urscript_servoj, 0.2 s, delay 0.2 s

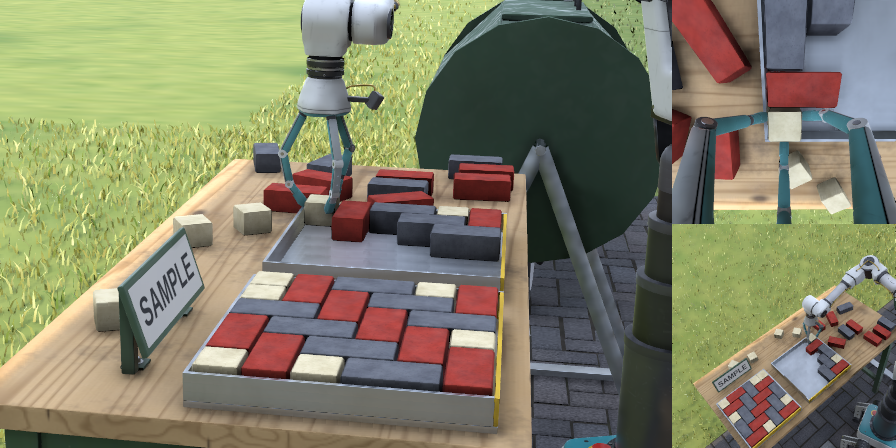R joints 98 36 -112 106 89 -71 29, 583 -128 51, 2 0 -100, 76 64 1, 50, tips 0 -32 198, 30 18 199, -24 14 199. Torso joints 344. Base. Camera 905 1600 518, -19 -94 -28, -98 19 2
servoj([1.7180, 0.6266, -1.9466, 1.8444, 1.5472, -1.2419, 0.5094])
rq_move(182)
set_thumb([0.000, -0.032, 0.198])
set_index([0.030, 0.018, 0.199])
set_middle([-0.024, 0.014, 0.199])
set_torso([0.344])
set_base([0.000, 0.000, 0.0000])

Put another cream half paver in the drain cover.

servoj([1.7137, 0.6262, -1.9460, 1.8328, 1.5474, -1.2394, 0.4983])
rq_move(170)
set_thumb([0.000, -0.038, 0.199])
set_index([0.035, 0.020, 0.199])
set_middle([-0.028, 0.017, 0.199])
